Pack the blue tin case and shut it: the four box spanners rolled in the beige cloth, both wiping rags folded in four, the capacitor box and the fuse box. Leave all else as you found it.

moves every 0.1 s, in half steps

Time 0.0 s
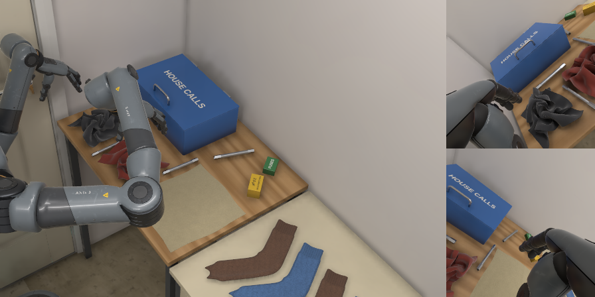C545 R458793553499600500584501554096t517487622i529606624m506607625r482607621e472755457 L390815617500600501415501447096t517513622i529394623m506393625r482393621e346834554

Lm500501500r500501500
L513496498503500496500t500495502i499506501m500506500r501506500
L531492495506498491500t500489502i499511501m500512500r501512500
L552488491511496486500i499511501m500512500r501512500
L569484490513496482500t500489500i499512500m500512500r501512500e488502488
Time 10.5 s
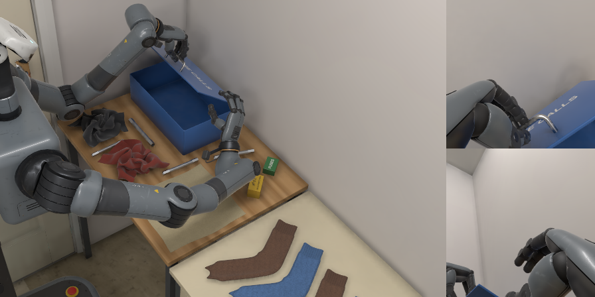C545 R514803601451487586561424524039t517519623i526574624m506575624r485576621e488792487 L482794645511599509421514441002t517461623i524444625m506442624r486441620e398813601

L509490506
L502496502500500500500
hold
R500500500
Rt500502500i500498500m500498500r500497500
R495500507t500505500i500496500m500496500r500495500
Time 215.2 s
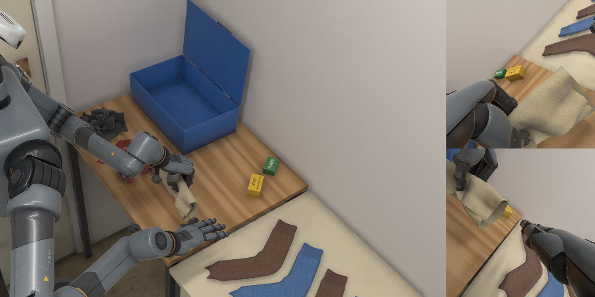C545 R499839486516598514575479563029t558603574i534644595m506653602r478644597e424773394 L489835540498600504409500459000t517461622i524446624m506447624r486439621e395812580

L503460509508498503500e532470524
L504460511508498503500e532466526
L504462513508498503500r500501500e532464528
L505464517506498503500e527462529
L504466521504498503500e521466528
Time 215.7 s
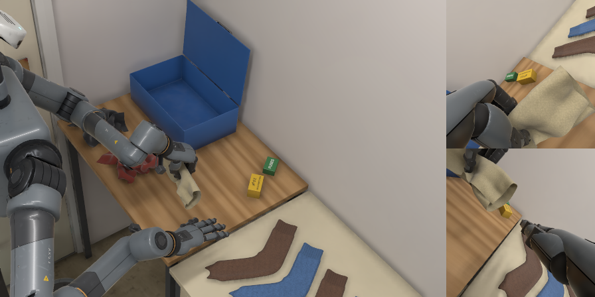C545 R499839486516598514575479563029t558603574i534644595m506653602r478644597e424773394 L491826544496599510409501458000t517462622i524446624m506447624r486439621e404802587

L504468525504496501500e512476522
L503472527r500502499e505486517
L505476531502496498500
L504478533
L504480535500496498500
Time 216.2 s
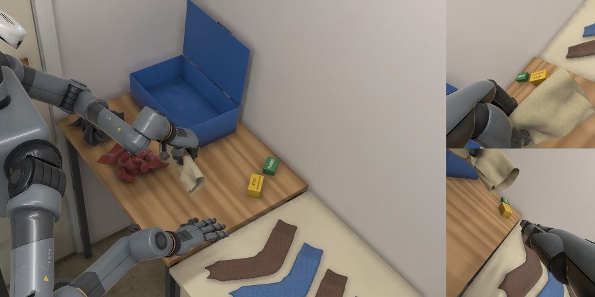C545 R499839486516598514575479563029t558603574i534644595m506653602r478644597e424773394 L492819553496599512411502455000t517461622i524446624m506447624r486439620e405798592

L504482537
L502482535500496500500
L502482535502496498500
L504482535r500501500
L504482535502498498500
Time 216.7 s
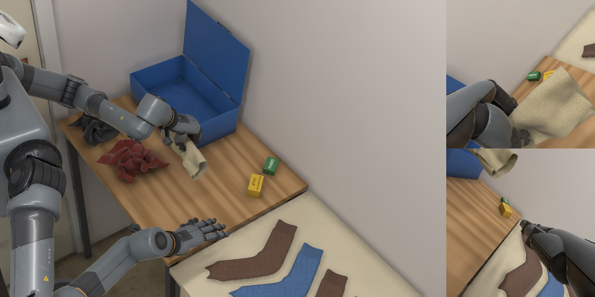C545 R499839486516598514575479563029t558603574i534644595m506653602r478644597e424773394 L493815562497599512412503452000t517462622i524446624m506447624r486439620e403797597

L504482535500496498500
L504482533500496500500
L502482535502496500500r500502499
L502482535502496498500
L504482535
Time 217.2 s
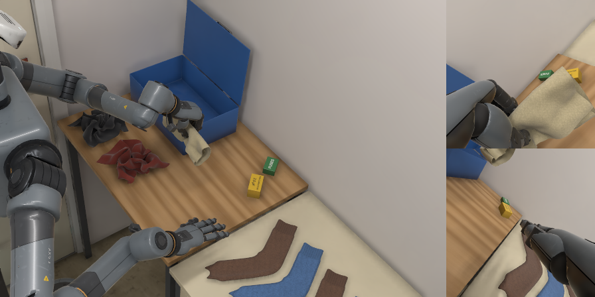C545 R499839486516598514575479563029t558603574i534644595m506653602r478644597e424773394 L494810572498599513414505449000t517461622i524446624m506447624r486439620e402795600

L504482533500498498500
L503486529500496498500r500501500
L502488521
hold
L500496502
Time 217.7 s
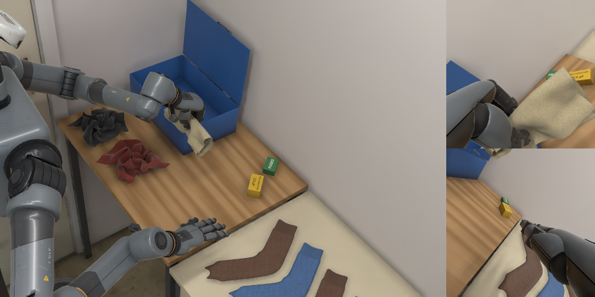C545 R499839487516598514575479563029t558603574i534644595m506653602r478644597e424773394 L495807578498599513415505448000t517462622i524446624m506447624r486439621e401794602

Lr500502499e501494506
hold
hold
hold
hold
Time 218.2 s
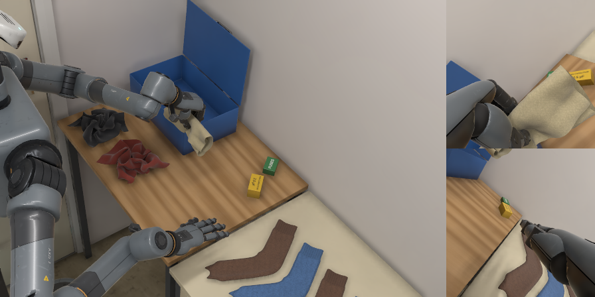C545 R499839486516598513575479563029t558603574i534644595m506653602r478644597e424773394 L495807578498599513415506448000t517462622i524446624m506447624r486439620e401793603

Lr500501500
hold
hold
hold
Lr500502499
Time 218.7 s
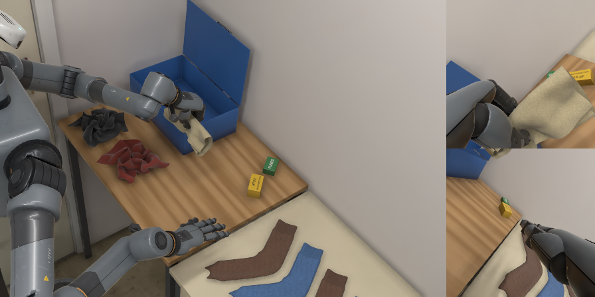C545 R499839486516598513575479563029t558603574i534644595m506653602r478644597e424773394 L495807578498599513415506448000t517462622i524446624m506447624r486439621e401793603

hold
hold
hold
hold
Lr500501500
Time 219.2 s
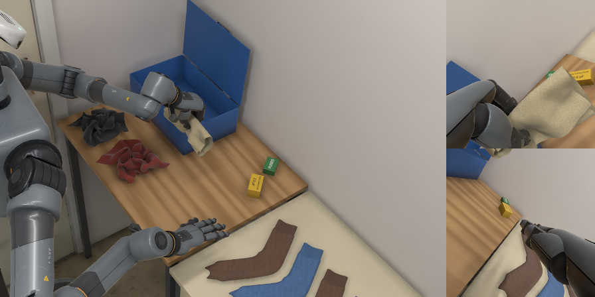C545 R499839486516598514575479563029t558603574i534644595m506653602r478644597e424773394 L495807578498599513415506448000t517462622i524446624m506447624r486440620e401793603

hold
hold
hold
Lr500502499
hold
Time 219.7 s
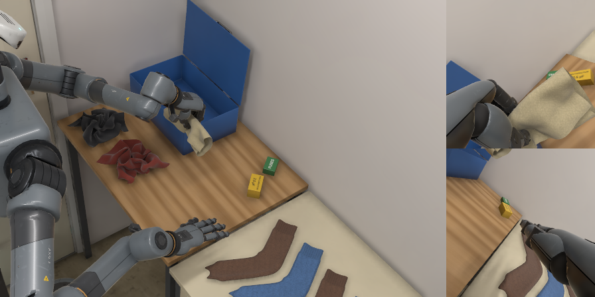C545 R499839486516598514575479563029t558603574i534644595m506653602r478644597e424773394 L495807578498599513415506448000t517462622i524446624m506447624r486439621e401793603

hold
hold
hold
hold
Lr500501500
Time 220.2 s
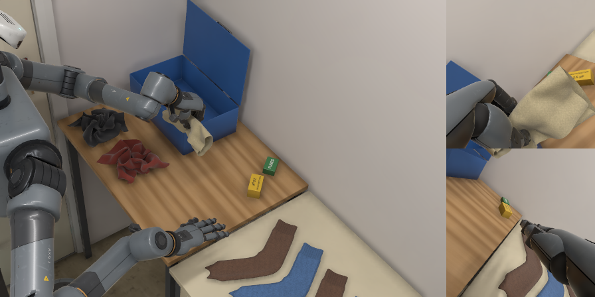C545 R499839486516598514575479563029t558603574i534644595m506653602r478644597e424773394 L495807578498599513415506448000t517462622i524446624m506447624r486440620e401793603

hold
hold
hold
Lr500502499
hold
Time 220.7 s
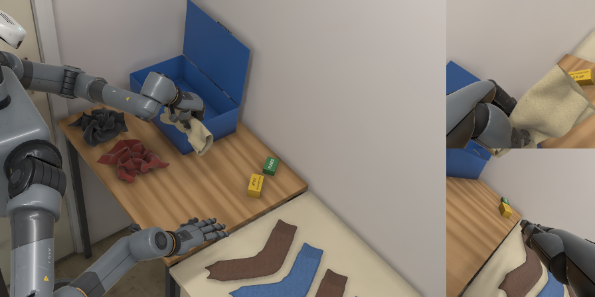C545 R499839486516598514575479563029t558603574i534644595m506653602r478644597e424773394 L495807578498599513415506448000t517462622i524446624m506447624r486440620e401793603

hold
L500498502r500501500
L506492513
L518480536e507498493
L527468564500498502500e512500488
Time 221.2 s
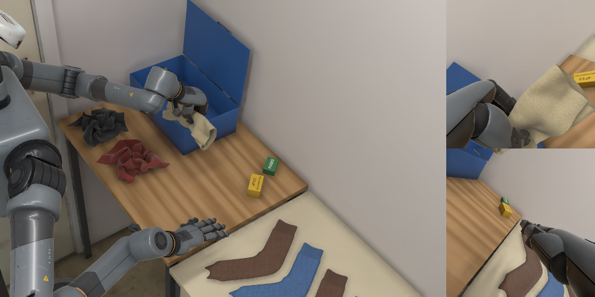C545 R499839486516598514575479563029t558603574i534644595m506653602r478644597e424773394 L498804583498599513415505447000t517462622i524447624m506447624r486440621e402793603

L533462589500496502500e514496488
L532460617500496500500r500502499e514494490
L522466640500494500500e512496490
L509478658500494502500e510498492
L493494667500494502500r500501500e505502493
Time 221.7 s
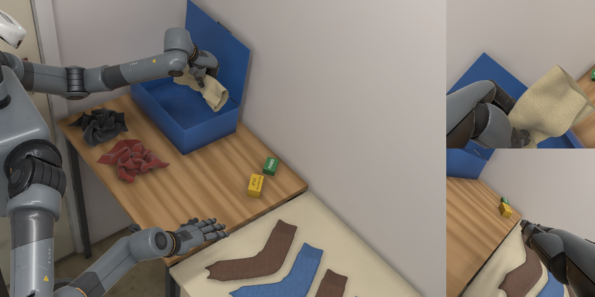C545 R499839486516598514575479563029t558603574i534644595m506653602r478644597e424773394 L504796620495599511418502443000t517462622i524446624m506447624r486440620e406791600

L476514660500494500500e499508492
L461534650e493514493
L456548624502498500500e491518492
L454552601r500502499e492518490
L461546570502498500500e492516490
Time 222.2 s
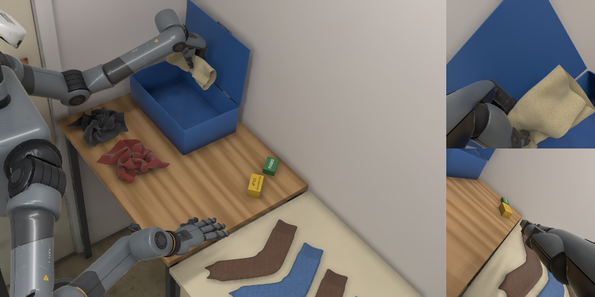C545 R499839487516598513575479563029t558603574i534644595m506653602r478644597e424773394 L494807655494599510419501441000t517462622i524446624m506447624r486439621e405794598

L472534546e493512495
L486516522e496508497
L495504505
hold
hold
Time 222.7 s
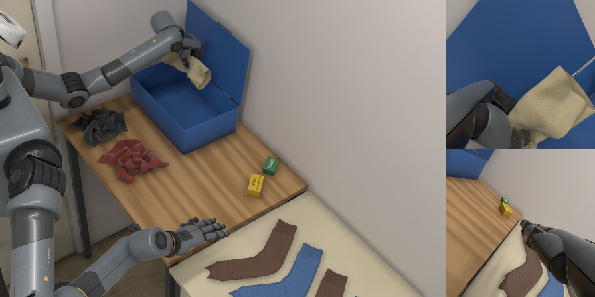C545 R499839487516598514575479563029t558603574i534644595m506653602r478644597e424773394 L491811659494599511420501441000t517462622i524446624m506447624r486440620e403796597

hold
hold
hold
hold
hold
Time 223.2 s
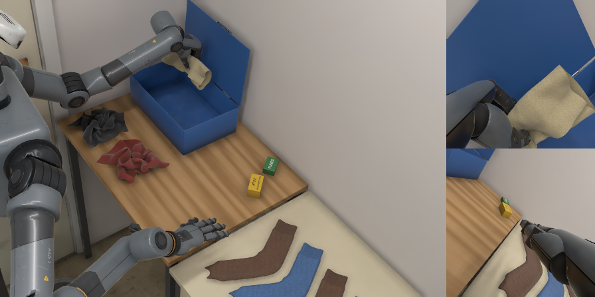C545 R499839487516598513575479563029t558603574i534644595m506653602r478644597e424773394 L491811659494599511420501440000t517462622i524446624m506447624r486440620e403796597

hold
L500506500
L502516500
L504526501
L504532501
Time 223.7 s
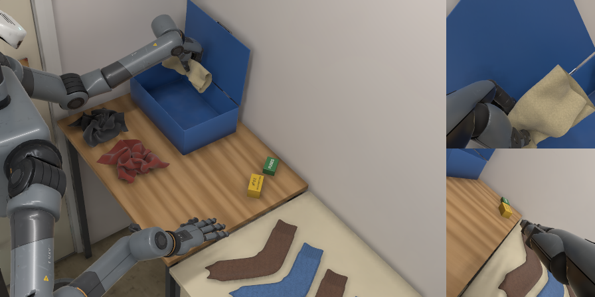C545 R499839487516598513575479563029t558603574i534644595m506653602r478644597e424773394 L492816659494599511420501441000t517462622i524446624m506447624r486440620e403797596

L504534501
L504534501
L504534503500500500500
L502536502e493502503
L504534501e491502505
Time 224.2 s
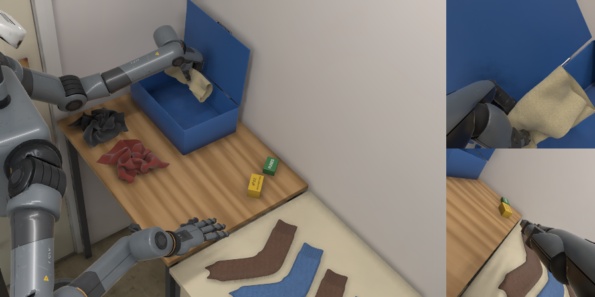C545 R499839486516598513575479563029t558603574i534644595m506653602r478644597e424773394 L493825660493599510420501441000t517462622i524446624m506447624r486440620e402798596

L504534501e491502506
L504534501e493504505
L504534503
L504534501
L504534501
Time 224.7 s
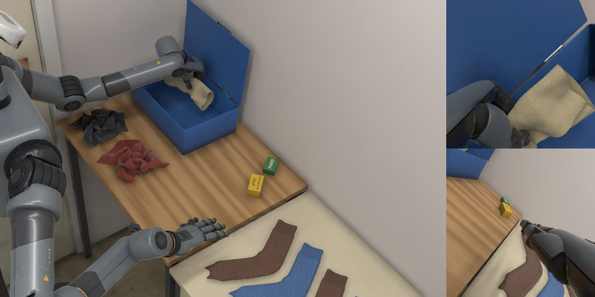C545 R499839487516598513575479563029t558603574i534644595m506653602r478644597e424773394 L494836660493599510420501441000t517462622i524446624m506447624r486440620e401799596

L502536500r500501500
L502534500
L500534500496500497500
L496534499493500495500r500502499
L492534499489500492500
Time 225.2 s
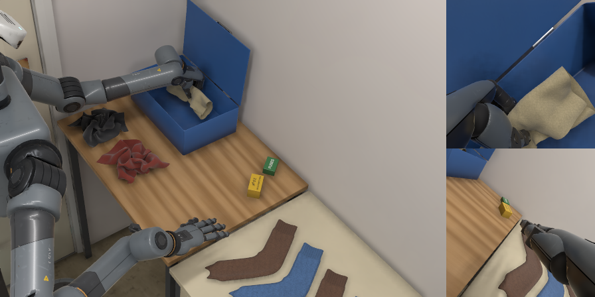C545 R499839487516598513575479563029t558603574i534644595m506653602r478644597e424773394 L494846660496600506419500441000t517462622i524446624m506447624r486439621e401800595

L492532499489500492500
L492528499491500494500
L494520497494500497500
L498508498498500498500r500501500
hold
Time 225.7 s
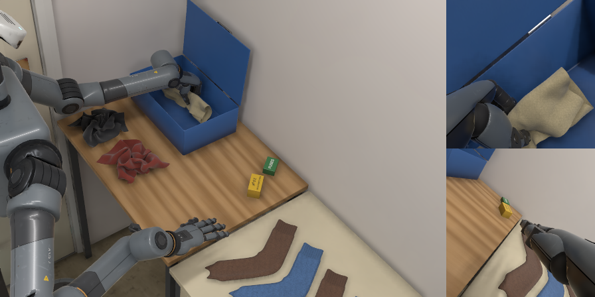C545 R499839487516598513575479563029t558603574i534644595m506653602r478644597e424773394 L493852660500600500419500441000t517462622i524446624m506447624r486440620e399801595

hold
hold
Lr500502499
hold
hold
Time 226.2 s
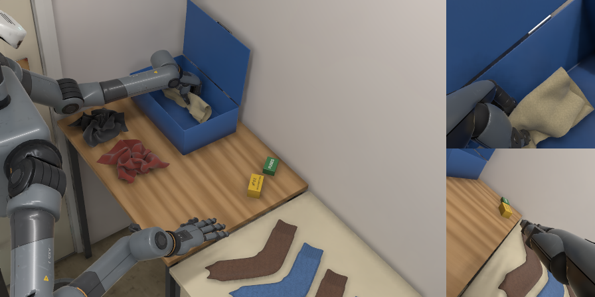C545 R499839487516598513575479563029t558603574i534644595m506653602r478644597e424773394 L493852660500600500419500441000t517462622i524446624m506447623r486440620e399801595

hold
hold
Lr500501500
hold
hold
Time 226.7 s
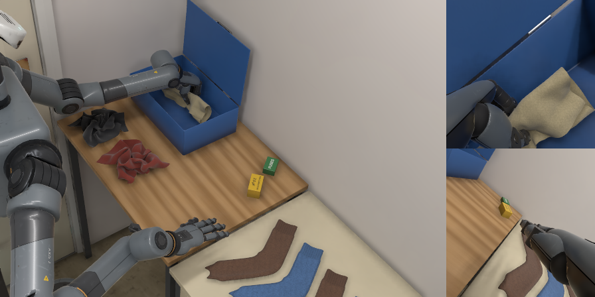C545 R499839487516598513575479563029t558603574i534644595m506653602r478644597e424773394 L493852660500600500419500441000t517461622i524446624m506447623r486440621e399801595

hold
Lr500502499
hold
hold
hold
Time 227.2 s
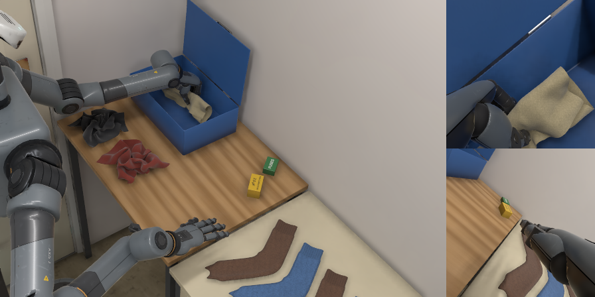C545 R499839487516598513575479563029t558603574i534644595m506653602r478644597e424773394 L493852660500600500419500441000t517462622i524446624m506447623r486440620e399801595

hold
hold
hold
Lr500501500
hold
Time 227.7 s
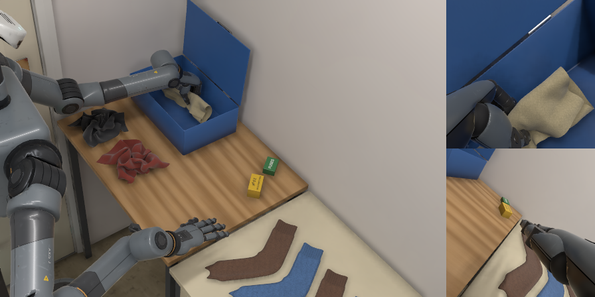C545 R499839487516598513575479563029t558603574i534644595m506653602r478644597e424773394 L493852660500600500419500441000t517462622i524446624m506447623r486440620e399801595

hold
hold
Lr500502499
hold
hold
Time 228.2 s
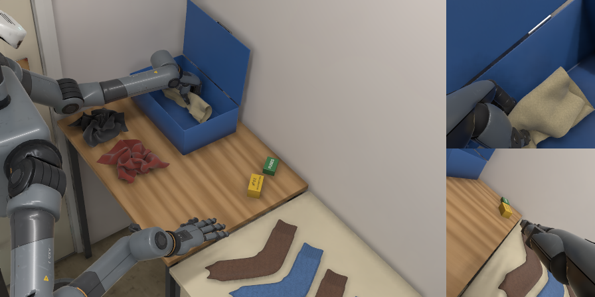C545 R499839487516598513575479563029t558603574i534644595m506653602r478644597e424773394 L493852660500600500419500441000t517462622i524446624m506447623r486440620e399801595

hold
hold
hold
hold
hold
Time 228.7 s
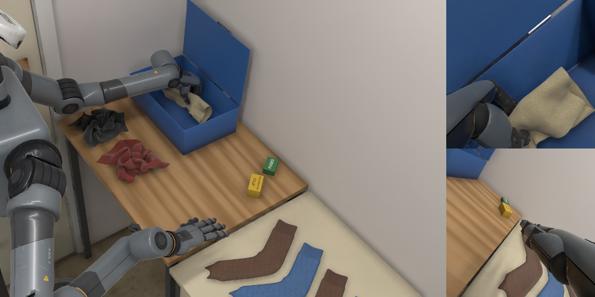C545 R499839487516598513575479563029t558603574i534644595m506653602r478644597e424773394 L493852660500600500419500441000t517462622i524446624m506447623r486440620e399801595

L500502502
L502504502
L504504503
L504506503
L504508503
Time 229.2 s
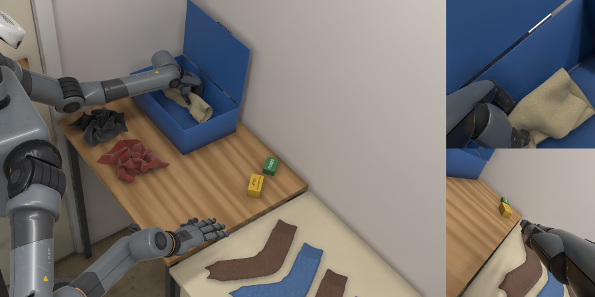C545 R499839486516598514575479563029t558603574i534644595m506653602r478644597e424773394 L494853660500600501419500441000t517461622i524446624m506447623r486440620e401800595

L504510503498500500500
hold
hold
hold
L498510500t502489496i499508497m500502499r500499500
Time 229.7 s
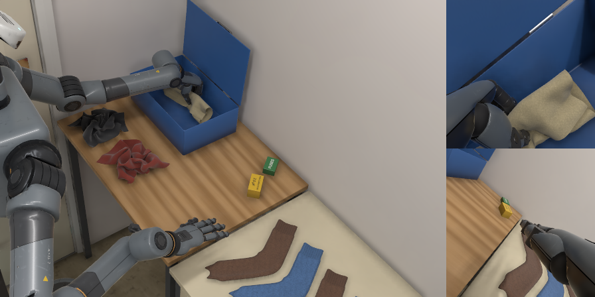C545 R499839486516598514575479563029t558603574i534644595m506653602r478644597e424773394 L494853661500600500419500441000t517461622i524446624m506447623r486440620e401799596

L498510500t501501500i500497500m500492501r499494501
Lt500516502i502483501m500485501r499487501
Lt500523502i502478501m500481501r499489500
Lt500525502i502480500m500485500r499489500
Lt500521500m500487499r499492499
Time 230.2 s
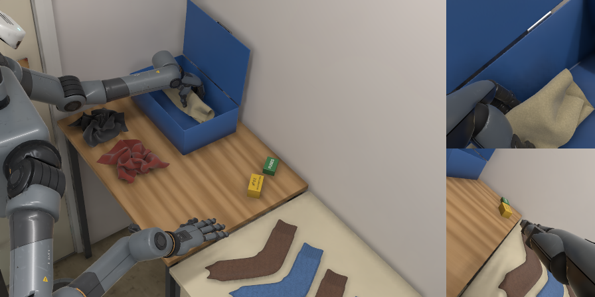C545 R499839486516598514575479563029t558603574i534644595m506653602r478644597e424773394 L494854660499600499419499441041t517483624i526424625m506427625r485425621e402799596

Lt500508500m500493500r500495500
Lt500500499i500499500
Lt500496500r500501500
Lt500496500m500496500
Li500501500m500496500
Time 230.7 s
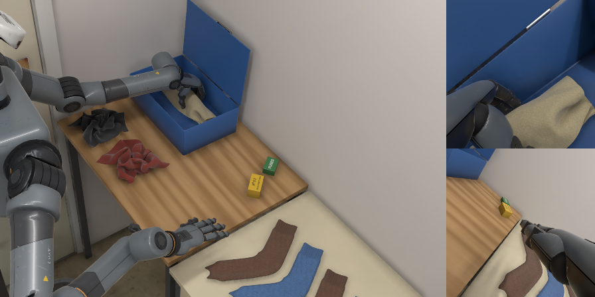C545 R499839486516598514575479563029t558603574i534644595m506653602r478644597e424773394 L494855660500600500419500441045t517485623i526422625m506424625r485422621e401800595

Lm500495500
hold
Lm500495500
Lm500495500
hold
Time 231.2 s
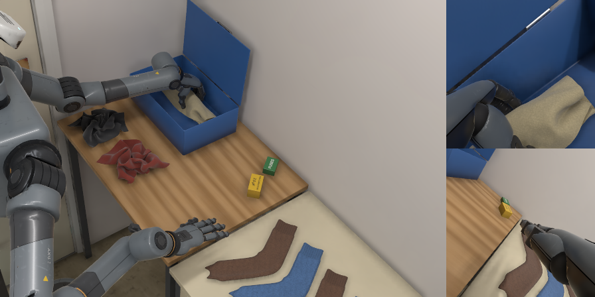C545 R499839486516598514575479563029t558603574i534644595m506653602r478644597e424773394 L494855660500600500419500441045t517484623i526423625m506424625r485422621e401800595

Lm500495500
L504494503m500494500r500501500
L504486503
L503476505
L503466505
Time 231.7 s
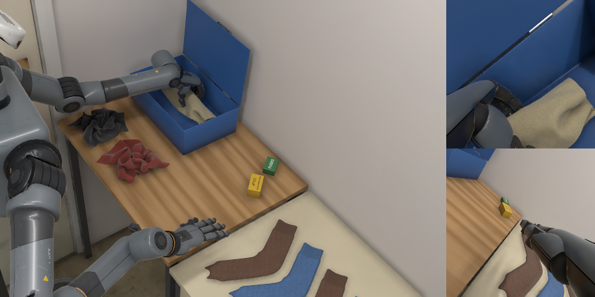C545 R499839486516598514575479563029t558603574i534644595m506653602r478644597e424773394 L494852660500600500420500441045t517484623i526423625m506423625r485422621e401800596

L506462503
L506460503
L506464503
L506470503
L506476503
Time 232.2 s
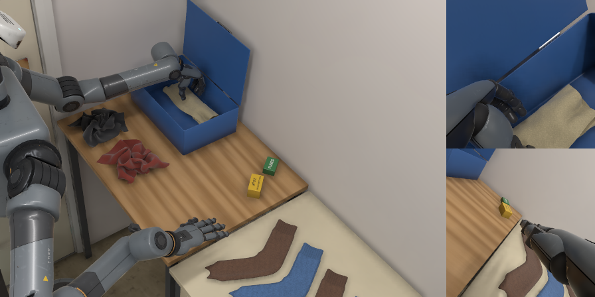C545 R499839486516598514575479563029t558603574i534644595m506653602r478644597e424773394 L494844660500600500420500440045t517484624i526423625m506423625r485423621e400800596

hold
hold
hold
R502496500 L506490503
R502484500e504478499 L506478503e502480502
R500468500e504462499 L506460503m500494500e502462502
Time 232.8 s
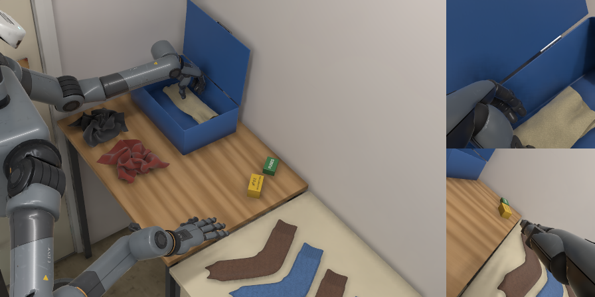C545 R499837486516598514575479563029t558603574i534644595m506653602r478644597e425771394 L494842660500600499420500440045t517484624i526423625m506423625r485423621e400799596

R500456500e502454498 L503448505e504454503
R500452500e500454498 L504446503e504456503
R500456500e500456500 L500454500m500502500e502458502
R500460500e500460500 L500458500m500503500e500458502
R500466500e500466502 L500466502m500504500e500458500
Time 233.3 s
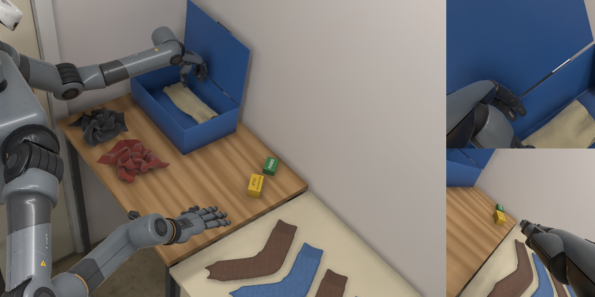C545 R499825486516598514575479563029t558603574i534644595m506653602r478644597e425758393 L494829660500600500419500441047t517484623i526423625m506419625r485423621e400787597

R500482500e498478502 L500482502m500503500e500468498
Re498494502 L500496500
hold
hold
hold
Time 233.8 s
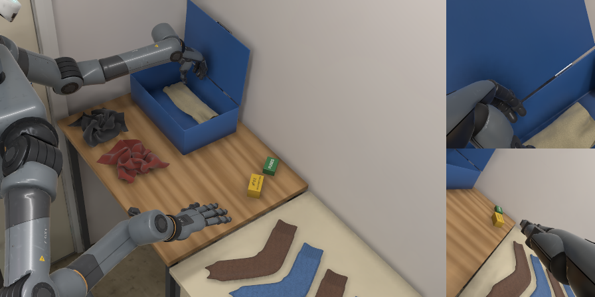C545 R499823486516598514575479563029t558603574i534644595m506653602r478644597e425756394 L494827660500600500419500441045t517484623i526423625m506422625r485423621e400783597

R498498500
B494500500
B480500500
B467500500
B463500500
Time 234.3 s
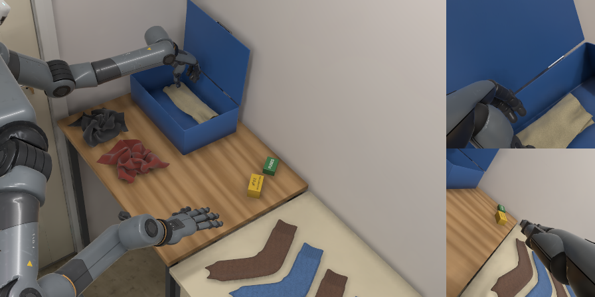C545 R494823483516598513575480563029t558603574i534644595m506653602r478644597e418756390 L489828657499600499420499441045t517484623i526423625m506422625r485423621e394783592

B469500499
B483500499
hold
hold
hold
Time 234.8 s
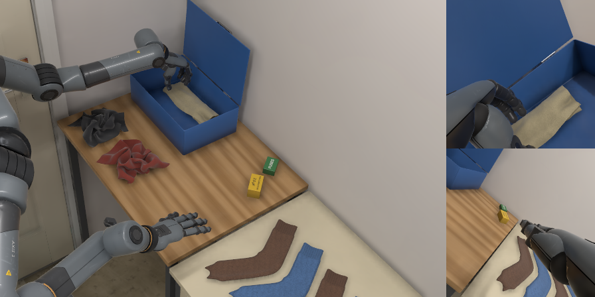C545 R487823478516598513575479563029t558603574i534644595m506653602r478644597e411756385 L482828652500600500419499441045t517484623i526423625m506422625r485423621e387783588

hold
hold
hold
hold
hold
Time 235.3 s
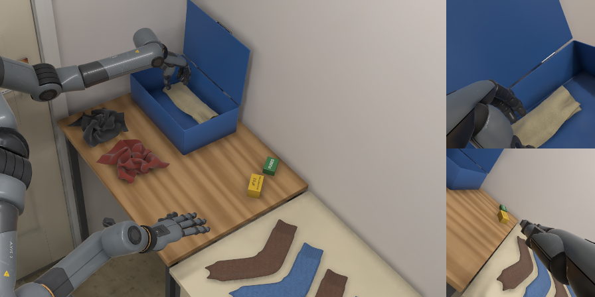C545 R486823477516598513575479563029t558603574i534644595m506653602r478644597e411756385 L481827652500600500419500441045t517484624i526423625m506422625r485423621e387783588

hold
Ri500498502
Rt507495503i499495506m500499501
Rt522473517i498486515m500491509r500496504
Rt518444535i497475521m500478517r501487512
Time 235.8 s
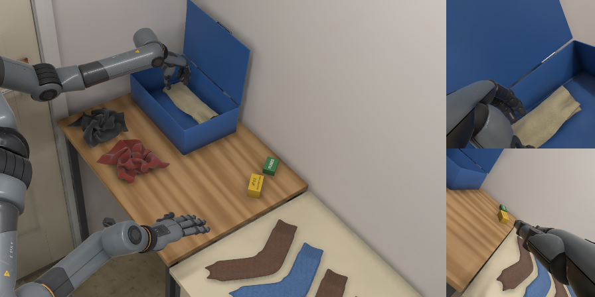C545 R486823477516598514575479563035t572591582i532636605m506648607r478642599e411756385 L481827651500600500419500441045t517484623i526423625m506422625r485423621e387783588

Rt490418545i497474519m500462520r502479517
Rt444408534i497476514m500466513r503468519
Rt446436517m500477506
Rt461468503m500490502
Rt485485496
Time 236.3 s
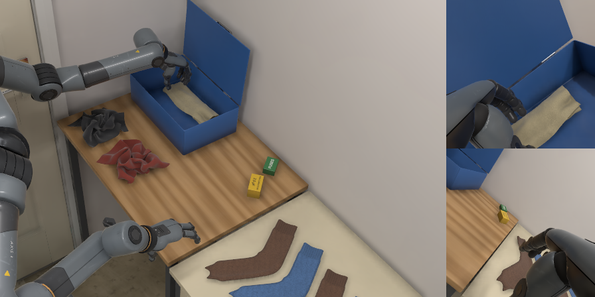C545 R486823477516598514575479563096t523493624i529606624m506608624r482608621e411756385 L481827651500600500419500441045t517484623i526423625m506422625r485423621e387783588

Rt492493498r500498501
Rt495499499i500499500m500499500 Li500501500
R498500510500498500500t497508501i499494501m500494500r501493500 L496488497t500498500r500502500
R493500525498494502500t499514502i499489501m500488500r501488500 L491472492t500492499i500504499m500502499
R490500545495488505500i499490500m500488500r501489500 L486456485t500498500i500502500m500501500
